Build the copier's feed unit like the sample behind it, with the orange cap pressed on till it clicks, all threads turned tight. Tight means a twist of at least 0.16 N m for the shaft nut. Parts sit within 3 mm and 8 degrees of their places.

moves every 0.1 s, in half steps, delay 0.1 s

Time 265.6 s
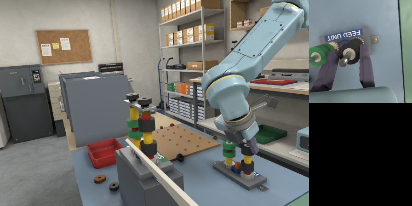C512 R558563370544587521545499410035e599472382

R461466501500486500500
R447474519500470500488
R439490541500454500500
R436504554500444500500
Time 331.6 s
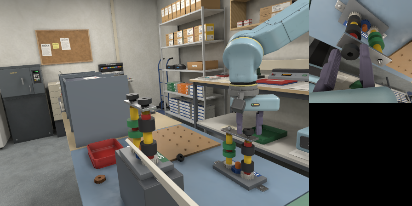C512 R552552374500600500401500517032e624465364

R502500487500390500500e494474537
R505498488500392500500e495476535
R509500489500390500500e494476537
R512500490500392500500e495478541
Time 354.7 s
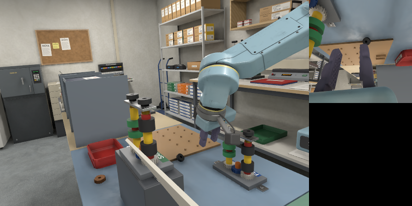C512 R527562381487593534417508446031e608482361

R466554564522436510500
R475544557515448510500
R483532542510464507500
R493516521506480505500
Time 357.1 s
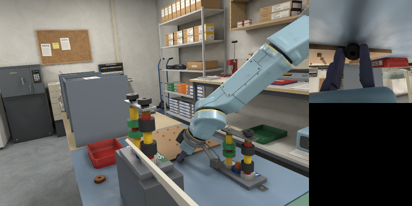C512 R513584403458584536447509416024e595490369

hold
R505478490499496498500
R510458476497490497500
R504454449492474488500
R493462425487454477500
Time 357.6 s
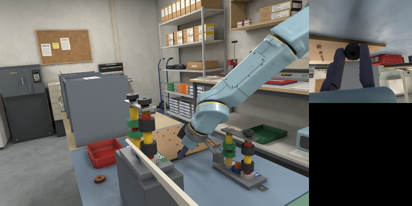C512 R514578399458585532452509413024e597485370

R490462413487440470500
R498460415489434468500
R515458429491432467500
R532454453494432466500e494472558
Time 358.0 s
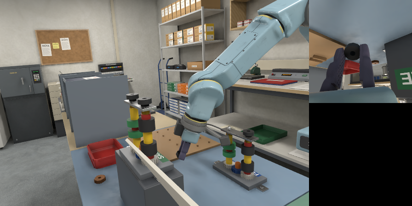C512 R513570381470595508496507400024e595475384

R552448479501432466500
R570446496505430467500
R585444515510432470500
R595442525514432471500
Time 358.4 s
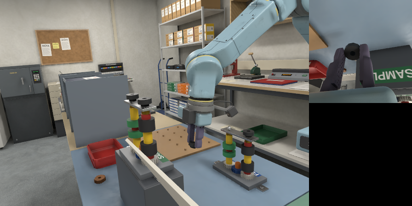C512 R525559378492600499547503412024e597468395

R596442529517432474500
R590446530519434480500
R576456526518446484500
R555468517516460489500
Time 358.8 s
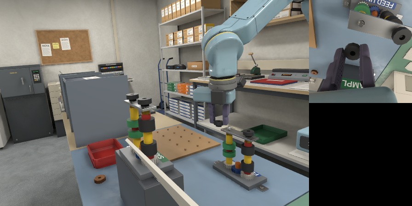C512 R545546383506599511583501444024e607456401

R528484511509478495500
hold
hold
hold
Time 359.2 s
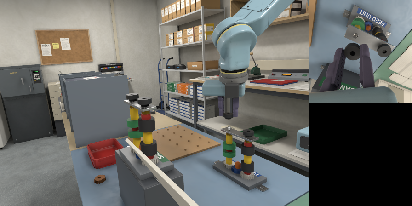C512 R550543385508598518590501457024e612452401

R506516507501500498500
R510532514
R507530510
R504516505
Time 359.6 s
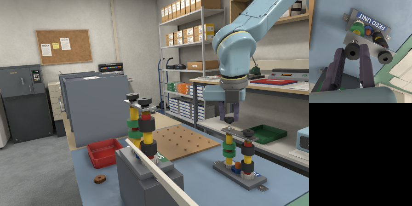C512 R552548387509598518590500457024e611453401

R500510500
R500510500
R500510500
R500508500
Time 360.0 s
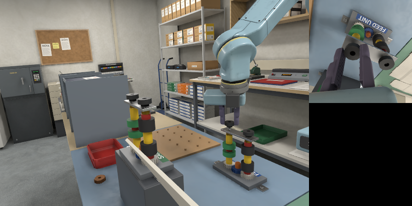C512 R552550387509598518590500456024e610453401

R500506500
hold
hold
R500502500499512498500
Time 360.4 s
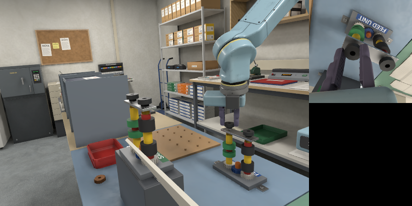C512 R552551387509598518590500457024e610454401

R499502498499526498500
R499504496500550500500
R498504492500570500500
R496504493499576498500
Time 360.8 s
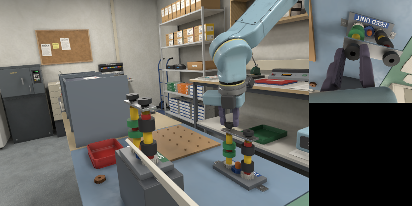C512 R551551386514598514571500429024e609455399

R494504493499580498500
R494504495499580498500
R493504496499580498500
R493504498499578498500
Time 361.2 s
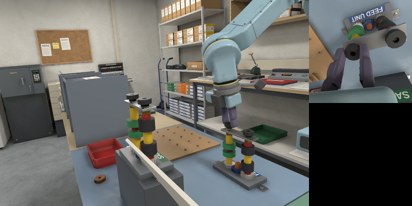C512 R550551385520598505526500404024e607457398

R491504498499578498500
R492504500499580498500
R492504500499582498500
R492504502499580498500
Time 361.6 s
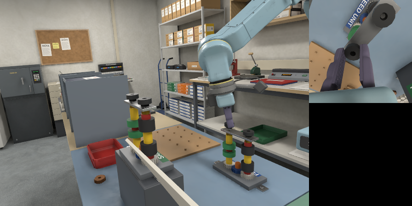C512 R548551385519598492462500408024e607457397

R493504504499580498500
R493504506500580500500
R493504506500580500500
R494504508500578500500
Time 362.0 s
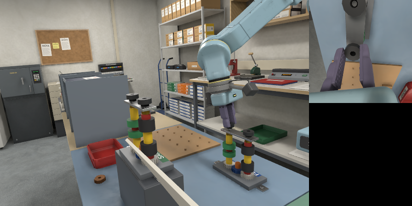C512 R547551385513598484421500438024e608457395

R496504509500578500500
R496504509500580500500
R499504511500580500500e519498472
R499504511500578500500
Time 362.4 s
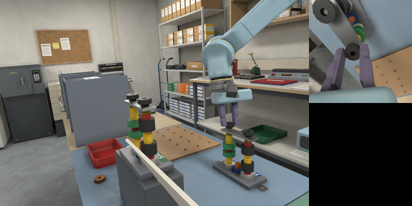C512 R546551387502598479400500493024e612456392

R501504510500578500500
R501504512499580498500
R503504512499580498500
R505504511500580500500
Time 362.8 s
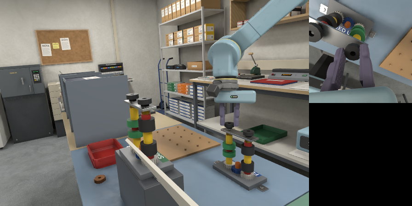C512 R545551388491598481413501549024e616456386

R507504508500578500500
R507504508502570499500
R506504507502558499500
R504504505499534498500
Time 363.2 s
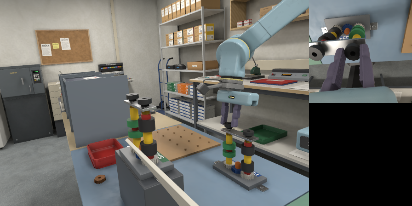C512 R546551390482598489450501587024e621457377

R503504503
hold
hold
R499504504502488499510
